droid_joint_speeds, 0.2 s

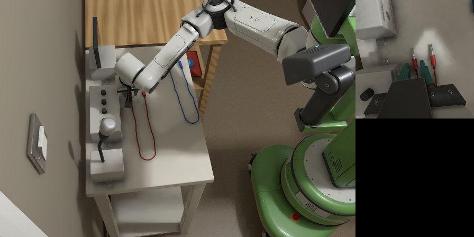R joints 61 80 -111 102 61 -84 131, 837 -216 33, 4 -32 -95, -99 -13 0, 28. Torso joints 397. Base. Camera 792 548 1024, -10 -54 -84, -99 8 7

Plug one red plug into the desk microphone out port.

[-0.02, -0.08, -0.07, -0.09, -0.08, 0.07, -0.01, 0.70, 0.001, 0.000, 0.000, 0.00]
